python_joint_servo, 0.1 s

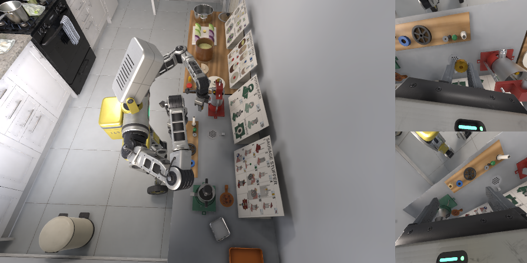R joints 121 40 -76 124 -50 102 -58, 260 -120 380, 0 1 -100, 50 87 1, 110. L joints 100 33 -87 107 100 -94 46, 404 95 252, 0 -1 -100, 47 88 -1, 29. Torso joints 472. Base. Camera 278 -566 1161, 8 47 -88, 99 -11 3
right.servo_j([2.111, 0.701, -1.323, 2.169, -0.878, 1.786, -1.017])
right.gripper.move(0.110)
left.servo_j([1.742, 0.576, -1.527, 1.860, 1.749, -1.648, 0.803])
left.gripper.move(0.029)
torso.move(0.472)
base.move(0.000, 0.000, 0.000)

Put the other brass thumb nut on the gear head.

right.servo_j([2.115, 0.698, -1.320, 2.162, -0.873, 1.791, -1.019])
left.servo_j([1.809, 0.596, -1.543, 1.730, 1.787, -1.687, 0.927])
left.gripper.move(0.000)
torso.move(0.470)
